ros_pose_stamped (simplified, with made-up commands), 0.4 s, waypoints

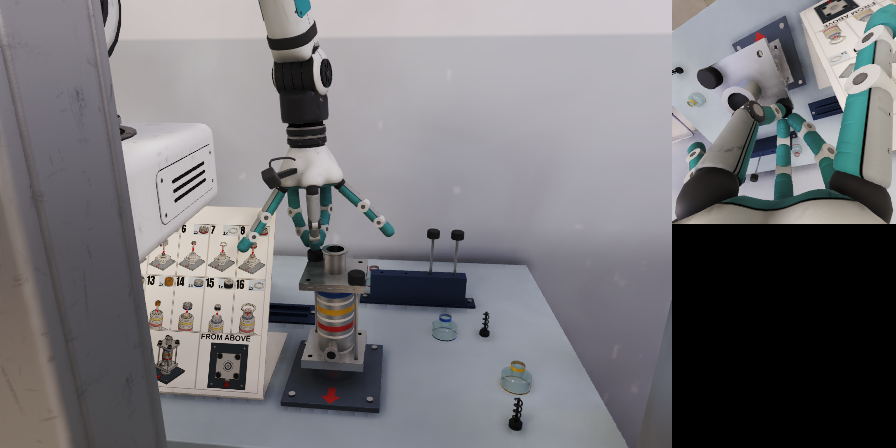R 416 -166 227, -5 -5 -100, 97 23 -6, 7, tips 0 -11 147, 108 -35 133, 7 10 147, -7 9 147, -113 -37 129. Base. Camera -326 -287 520, 94 11 -34, 11 -99 -1
pose: {position: {x: 0.4160, y: -0.1663, z: 0.2272}, orientation: {x: -0.620, y: -0.784, z: 0.038, w: 0.005}}
gripper: {position: 0.0069}
thumb: {thumb_x: 0.0000, thumb_y: -0.0109, thumb_z: 0.1468}
index: {index_x: 0.1082, index_y: -0.0350, index_z: 0.1334}
middle: {middle_x: 0.0074, middle_y: 0.0097, middle_z: 0.1471}
ring: {ring_x: -0.0072, ring_y: 0.0086, ring_z: 0.1471}
little: {little_x: -0.1130, little_y: -0.0366, little_z: 0.1288}
base: {forward: 0.0000, left: 0.0000, turn_left: 0.000}

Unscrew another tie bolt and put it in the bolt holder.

pose: {position: {x: 0.4155, y: -0.1659, z: 0.2161}, orientation: {x: -0.732, y: -0.680, z: 0.039, w: -0.001}}
gripper: {position: 0.0059}
thumb: {thumb_x: 0.0000, thumb_y: -0.0113, thumb_z: 0.1470}
index: {index_x: 0.1128, index_y: -0.0364, index_z: 0.1289}
middle: {middle_x: 0.0071, middle_y: 0.0097, middle_z: 0.1470}
ring: {ring_x: -0.0066, ring_y: 0.0086, ring_z: 0.1469}
little: {little_x: -0.1131, little_y: -0.0362, little_z: 0.1287}
